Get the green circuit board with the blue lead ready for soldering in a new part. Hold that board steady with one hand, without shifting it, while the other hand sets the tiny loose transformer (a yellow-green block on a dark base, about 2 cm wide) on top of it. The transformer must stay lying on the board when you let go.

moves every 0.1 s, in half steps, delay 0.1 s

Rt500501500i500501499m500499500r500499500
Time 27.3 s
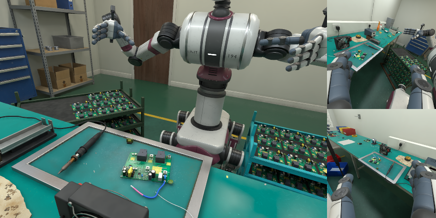C525 R449518448526530408406485469126t500425645i523574647m500574647r477574647e456553558 L583514389404526497492480598126t500576645i523426647m500426647r477426647e700527433

Rt500498498i500514493m500496500r500496500
Rt500511503i500519490m500482505r500482505
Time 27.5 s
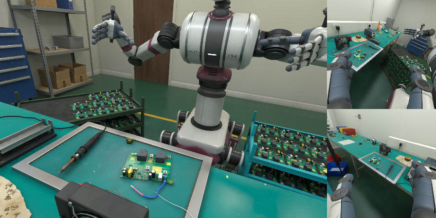C525 R449518448526530408406485469126t500425645i523574646m500573647r477573647e456553558 L583514389404526497492480598126t500576645i523426647m500426647r477426647e700527433

Rt500527508i500518490m500480505r500480505
Rt500529508i500518488m500480504r500480504
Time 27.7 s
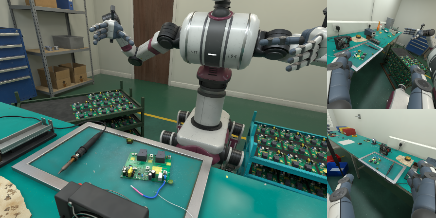C525 R449518448526530408406485469119t500428646i523587640m500565649r477565649e456553558 L583514389404526497492480598126t500576645i523426647m500426647r477426647e700527433

Rt500525505i500514489m500480502r500480502
Rm500483501r500480501
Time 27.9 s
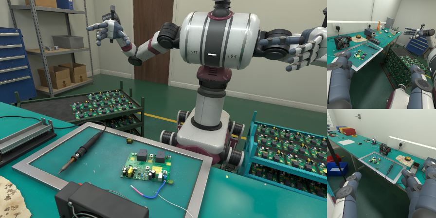C525 R449518448526530408406485469089t500446651i523596634m500553652r477553652e456553558 L583514389404526497492480598126t500576645i523426647m500426647r477426647e700527433

Rt500510500m500485500r500480500
Rt500508499m500489499r500480499
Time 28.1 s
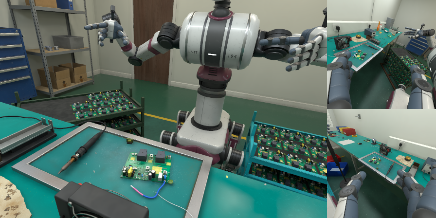C525 R449518448526530408406485469070t500454652i523602629m500542652r477541652e456553558 L583514389404526497492480598126t500576645i523426647m500426647r477426647e700527433

Rt500508498m500492498r500480497
Rt500508498m500494498r500480496
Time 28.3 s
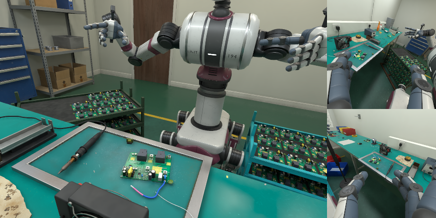C525 R449518448526530408406485469059t500459652i523603628m500536651r477530652e456553558 L583514389404526497492480598126t500576645i523426647m500426647r477426647e700527433

Rt500510498m500494498r500481495
Rt500511497m500494497r500481494
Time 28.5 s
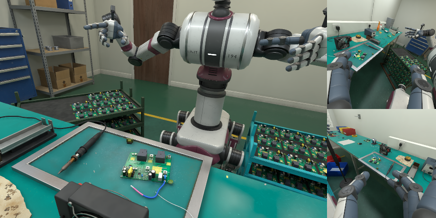C525 R449518448526530408406485469051t500463651i523603628m500532650r477518649e456553558 L583514389404526497492480598126t500576645i523426647m500426647r477426647e700527433

Rt500512496m500494497r500482493
Rt500511495m500495497r500483491 Lt500498498i500492496m500502499r500502499
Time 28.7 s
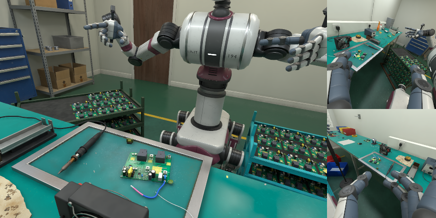C525 R449518448526530408406485469041t500469650i523603628m500528649r477507646e456553558 L583514389404526497492480598126t500576645i523426647m500426647r477426647e700527433

Rt500508496r500483490 Lt500496501i500481490m500510503r500510503
Rr500484489 Lt500477507m500520505r500520505
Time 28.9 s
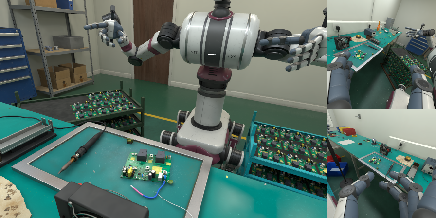C525 R449518448526530408406485469032t500475647i523603628m500525647r477497641e456553558 L583514389404526497492480598126t500574645i523423645m500427646r477427646e700527433

Rr500488490 Lt500469508i500482489m500520505r500520505
Rr500492492 Lt500469507i500485489m500520504r500520504
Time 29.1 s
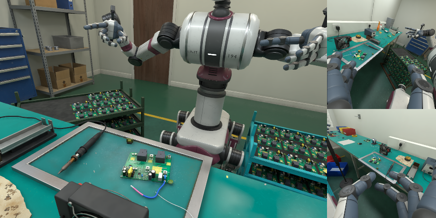C525 R449518448526530408406485469028t500478645i523603628m500524646r477488635e456553558 L583514389404526497492480598111t500567648i523410638m500438650r477438650e700527433

Rr500495493 Lt500468504i500489491m500520502r500520502
Rr500496494 Lt500475501m500520501r500520501
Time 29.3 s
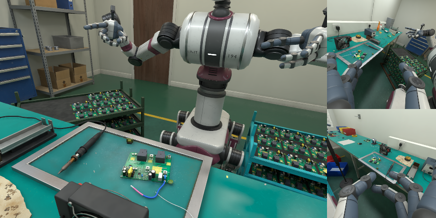C525 R449518448526530408406485469028t500479645i523603628m500524646r477483630e456553558 L583514389404526497492480598081t500548652i523401632m500449652r477449652e700527433

Rr500497494 Lt500481499m500520499r500520499
Rr500498494 Lt500487498m500520498r500520498
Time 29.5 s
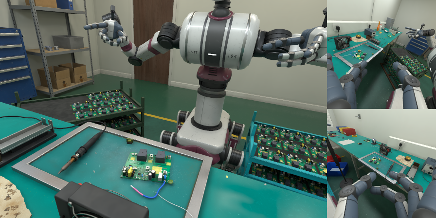C525 R449518448526530408406485469028t500479645i523603628m500524646r477481626e456553558 L583514389404526497492480598054t500533653i523398629m500461653r477461653e700527433

Rr500498494 Lt500490497m500520497r500520497
Rr500499494 Lt500491497m500519496r500519496
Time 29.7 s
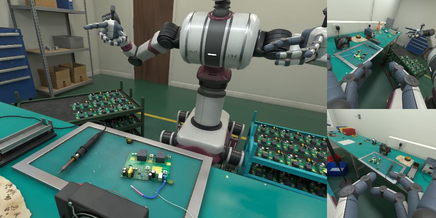C525 R449518448526530408406485469028t500479645i523603628m500524646r477479622e456553558 L583514389404526497492480598036t500527652i523397628m500473651r477473651e700527433

Rr500499494 Lt500490496m500515496r500519495
Rr500499494 Lt500489495r500518494
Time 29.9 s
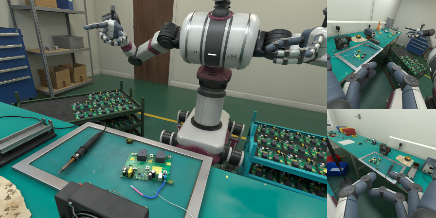C525 R449518448526530408406485469028t500479645i523603628m500524646r477479619e456553558 L583514389404526497492480598020t500522651i523397628m500484649r477484649e700527433

Rr500499494 Lt500491495r500518492
R497500495503502500500r500499494 L499502498r500517491
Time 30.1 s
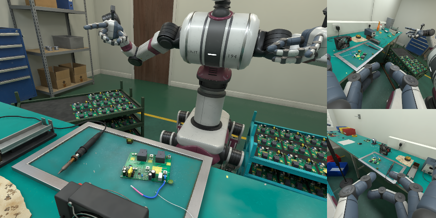C525 R449518448526530408406485469028t500479645i523603628m500524646r477478615e456553558 L583514389404526497492480598009t500516648i523397628m500489647r477494646e700527433

R491500487509504499500r500499494e482470503 L497506492r500517491
R487504470516508499500r500500494e467438506 L493512486500498497500r500514490
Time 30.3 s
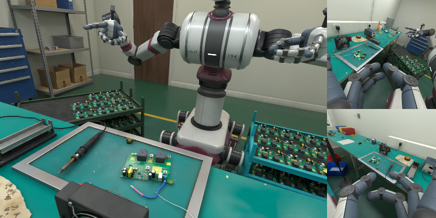C525 R448518448525531408406486470028t500479645i523603628m500524646r477477611e456552558 L583514389404526497492480598004t500512646i523397628m500490647r477504640e700527433

R486510451520510501500r500500494e452420494 L488522479501496494500r500510492
R494522431523510501500r500500494e438416475 L483534475501496494500r500506493
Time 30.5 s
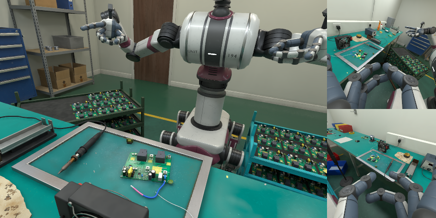C525 R446519444522537410405488472028t500479645i523603628m500524646r477477608e453546559 L582516387404527496491480598004t500512645i523397628m500490647r477513635e700525432

R505532413524512500500r500500494e429422457 L477544474499498496500r500504494
R521540407524512500500r500501494 L472552478499498496500r500503494
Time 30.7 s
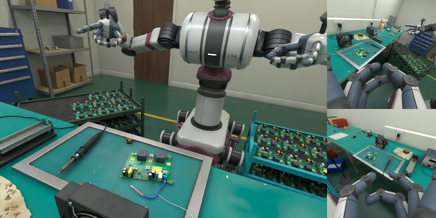C525 R446522436519545413404491474028t500479645i523603628m500524646r477477604e446537557 L580520385404529495489480597004t500512645i523397628m500490647r477516631e700524430

R531546405524512500500r500501494 L472558481501496494500r500503494
R538552408523514498500 L473560485501496494500r500503494
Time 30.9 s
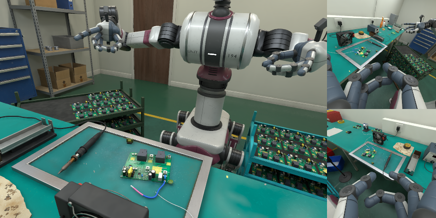C525 R448526427516553416403493477028t500479645i523603628m500524646r477478600e438529550 L577526382405531495488480597004t500512645i523397628m500490647r477518627e699522427

R543552411523514498500 L472558488499496496500r500502494
R545554415524512500500 L472558491498496494500r500502494
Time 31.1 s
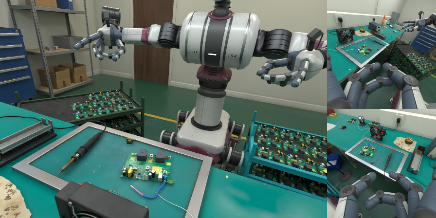C525 R452532417513560421402496481028t500479645i523603628m500524646r477478598e431522541 L574532381406532494487480597004t500512645i523397628m500490647r477520624e698520424

R547556416524512500500 L471560493500496493500r500502494
R548560418524514500500 L472560495r500501494
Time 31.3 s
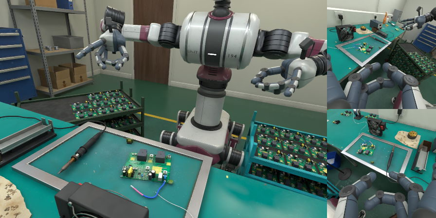C525 R456538408510567426401497485028t500479645i523603628m500524646r477478597e425515528 L571538380406534492485481597004t500512645i523397628m500490647r477521620e697518420

R549562420524514500500 L473560497499498496500r500501494
R548564422523512501500 L473560497501496494500r500501494
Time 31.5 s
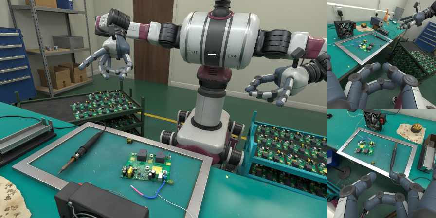C525 R461545400507573432401499489028t500479645i523603628m500524646r477478597e421509514 L568545380407536492484481597004t500512645i523397628m500490647r477522616e695517416

R549566427523512501500 L472560498501496494500r500501494
R545566435524512500500 L474558498501496494500r500500494
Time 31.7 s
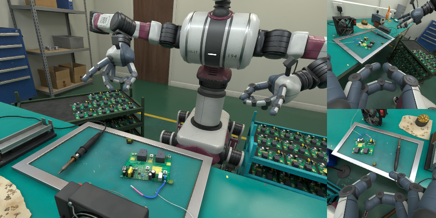C525 R466552392504578438400500493028t500479645i523603628m500524646r477478597e420505498 L565551379408538491482481597004t500512645i523397628m500490647r477522613e693516412

R539562441524512500500 L477552499499496496500r500500494
R532558451524512500500 L480544502498498494500r500500494
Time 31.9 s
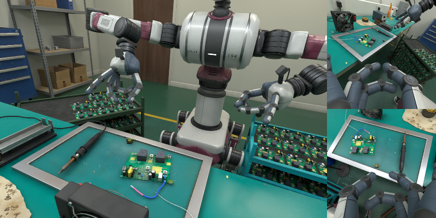C525 R471559385501584446400500498028t500479645i523603628m500524646r477478597e422502483 L562557379409539489481481596004t500512645i523397628m500490647r477523609e690515407

R526554460523512498500 L482538503500498493500r500500494
R518546470522512500500 L486534500r500500494
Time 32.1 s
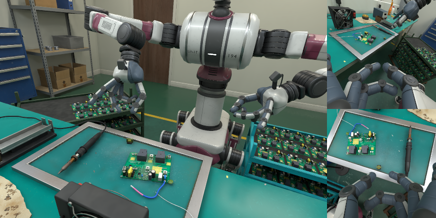C525 R474565380499588453400500502028t500479645i523603628m500524646r477478597e425501472 L560562380409541489480482596004t500512645i523397628m500490647r477523606e687514403

R512540479522510500500 L487526499499496496500r500499494
R507532485519508499500 L490518500r500499495
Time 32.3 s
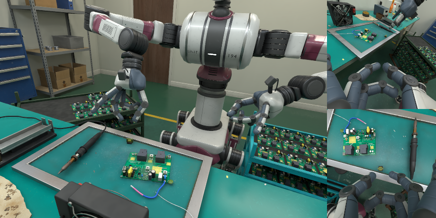C525 R475570377498592461400500506028t500479645i523603628m500524646r477478597e428501464 L558565379410542488479482596004t500512645i523397628m500490647r477523602e685516400

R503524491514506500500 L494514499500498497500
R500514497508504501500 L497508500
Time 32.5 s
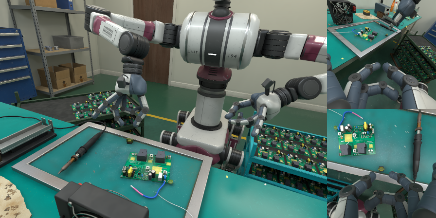C525 R476573376497594467400500509028t500479645i523603628m500524646r477478597e430501459 L557567379411543487478483596004t500512645i523397628m500490647r477522599e684518399

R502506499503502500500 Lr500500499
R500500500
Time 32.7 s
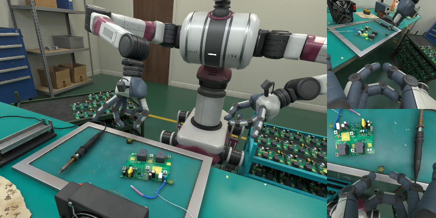C525 R476574376496595469401500510028t500479645i523603628m500524646r477478597e432502456 L557568379411544487477482596004t500512645i523397628m500490647r477522598e684518398

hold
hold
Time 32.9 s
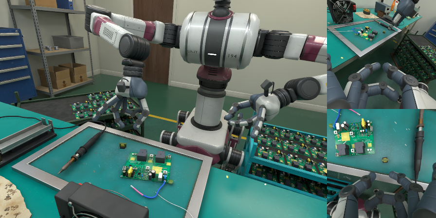C525 R476574376497595469401500511028t500479645i523603628m500524646r477478597e432502456 L557568379411544487477483596004t500512645i523397628m500490647r477522598e684518398

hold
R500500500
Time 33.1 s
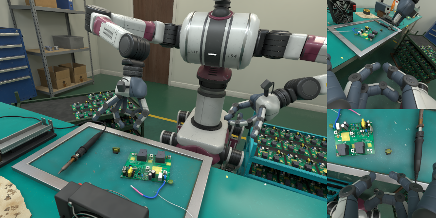C525 R476574376497595469401500511028t500479645i523603628m500524646r477478597e432502456 L557568379411544487477483596004t500512645i523397628m500490647r477522597e684518398

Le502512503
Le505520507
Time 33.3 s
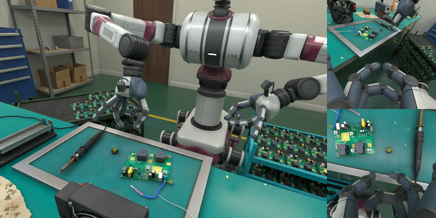C525 R476574376497595469401500510028t500479645i523603628m500524646r477478597e432502456 L557567379411544487477483596004t500512645i523397628m500490647r477522597e684518398

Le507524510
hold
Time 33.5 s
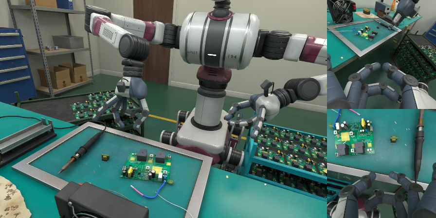C525 R476574376497595469401500511028t500479645i523603628m500524646r477478597e431502456 L557568379411544487478483596004t500512645i523397628m500490647r477522597e684521399

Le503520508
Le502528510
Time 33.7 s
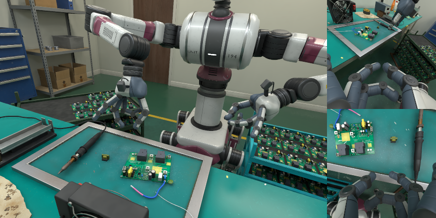C525 R476574376497595469401500511028t500479645i523603628m500524646r477478597e431502456 L557567380411544487478483596004t500512645i523397628m500490647r477522597e685522400

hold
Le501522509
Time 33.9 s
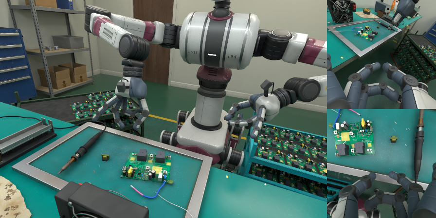C525 R476574376497595469401500511028t500479645i523603628m500524646r477478597e431502456 L557568379411544487477482596004t500512645i523397628m500490647r477522597e685525401

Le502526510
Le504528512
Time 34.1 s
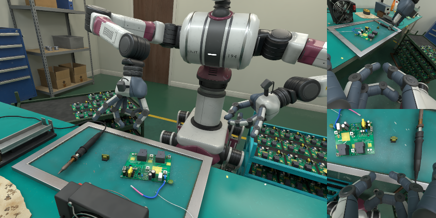C525 R476574376497595469401500510028t500479645i523603628m500524646r477478597e432502456 L557568380411544487477483596004t500512645i523397628m500490647r477522597e685527402

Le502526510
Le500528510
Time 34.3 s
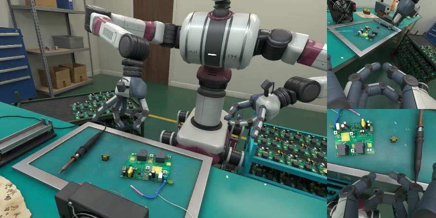C525 R476574376497595469401500511028t500479645i523603628m500524646r477478597e432502456 L557568379411544487477483596004t500512645i523397628m500490647r477522597e686530403

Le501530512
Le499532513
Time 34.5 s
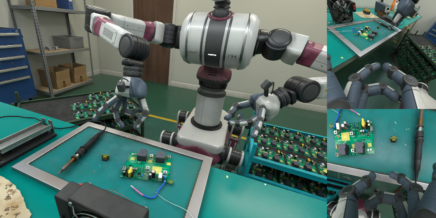C525 R476574376497595469401500511028t500479645i523603628m500524646r477478597e431502456 L557568379411544487478482596004t500512645i523397628m500490647r477522597e686533404

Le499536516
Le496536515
